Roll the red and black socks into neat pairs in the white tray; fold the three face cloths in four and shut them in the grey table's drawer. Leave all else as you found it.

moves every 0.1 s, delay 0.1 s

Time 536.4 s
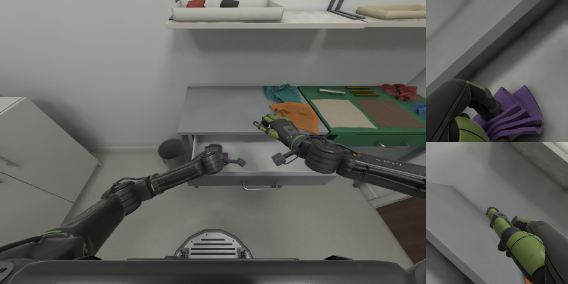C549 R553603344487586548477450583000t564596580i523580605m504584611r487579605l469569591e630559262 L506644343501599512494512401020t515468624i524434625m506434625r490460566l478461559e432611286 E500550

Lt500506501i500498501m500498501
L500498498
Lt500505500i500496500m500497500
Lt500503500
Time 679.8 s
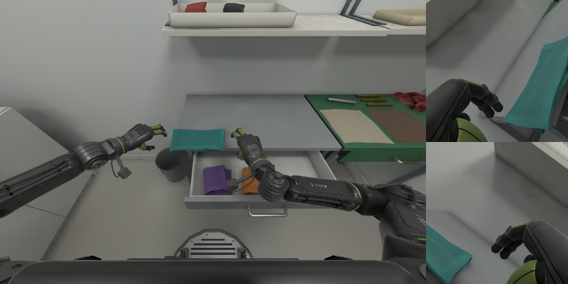C549 R526610338484575564482434573062t514509624i524585625m507585625r490540566l479539559e614589275 L443612347521583552436552444058t514489624i524417625m507417625r490460566l479461559e371570250 E500550

R507498499 L495502503501506503500e499488507
R507499499500501500500 L495502504501505502500e499490506
R508498499t501498500i500501500m500501500 L496503505501505502500t500501500i500499500m500499500e500496505
R509498499499501500500 L496503506503507503500e502505504
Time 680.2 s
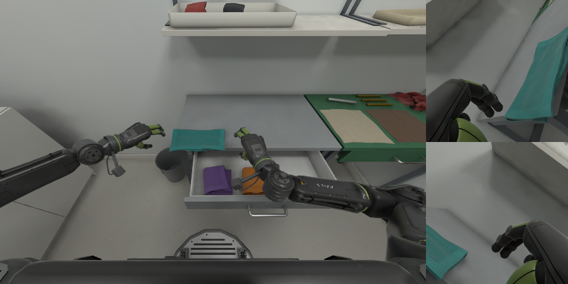C549 R529609338485575564483434573063t515508624i524586625m507586625r490540566l479539559e616587273 L441613349522583552430550450059t514490624i524417625m507416625r490460566l479461559e371566253 E500550

R509498499 L498504506503509503500
R510498499t500499500i500501500m500501500 L499504506504510502500t501501500i500499500
R512498499500501500500 L502506507505512501500
R515498499t500498500i500502500m500502500 L505508508506513500500t500501500i500499500m500499500
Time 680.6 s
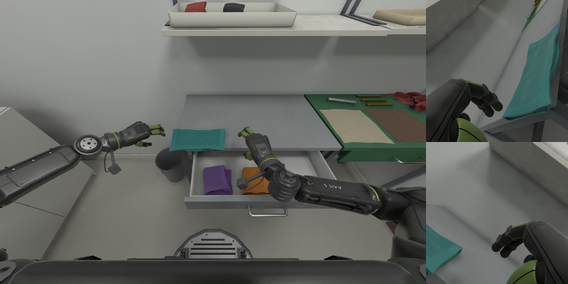C549 R533609337486576564483435574065t515507624i524587625m507587625r490540566l479539559e620585270 L440616352528580553422551464060t515491624i524415625m507415625r490460566l479461559e373574254 E500550

R515498499499501500500t500499500 L508509509506511499500t500501500
R516498499t500498500 L510508508505510498500
R516498498500501500500t500499500i500501500 L511508507504509498500
R516498498500502500500i500501500m500501500 L511508506504508497500t500501500i500499500
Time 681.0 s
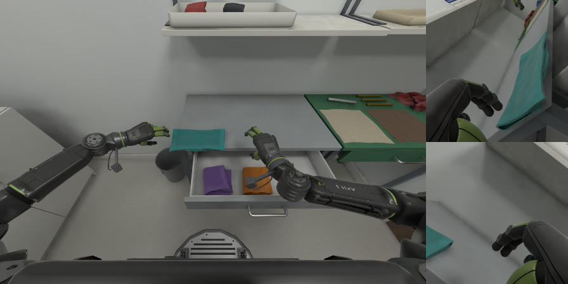C549 R540608337487576563484435575068t515505624i524589625m507588625r490540566l479539559e624581266 L444619356538575553419555481062t515491624i524415625m507415625r490460566l479461559e379585259 E500550

R515498499t500499500 L512508506504507496500
R515499499500501500500t500498500i500502500m500502500 L512508505503507496500
R516499499i500501500e508485491 L512507505503507497500
R513498499500501500500t500499500e507487493 L512507505503506497500t500501500m500499500
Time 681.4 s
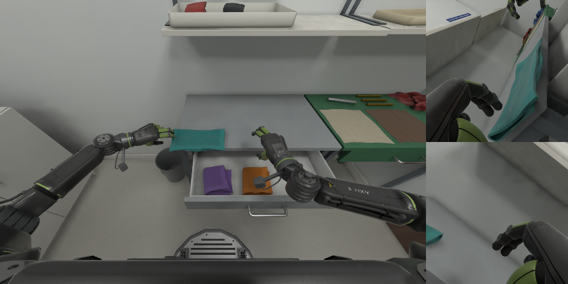C549 R546608337488576563486435575072t515504624i524590625m507590625r490540566l479539559e628576261 L450623358548570552421560493063t515492624i524414625m507415625r490460566l479461559e385593263 E500550

R508498499e503494496 L512507505502506496500
Re501499498 L511506504501505496500
L506502503501503498500
hold
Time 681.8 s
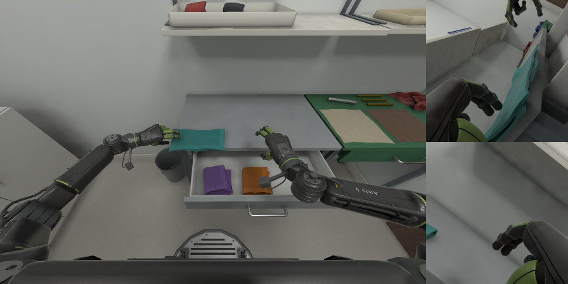C549 R548608337488576563486435575072t515503624i524590625m507590625r490540566l479539559e628574260 L454625360555566550423564500064t515493624i524414625m507414625r490460566l479461559e390597267 E500550

L500499499
hold
hold
L504500499i500499500
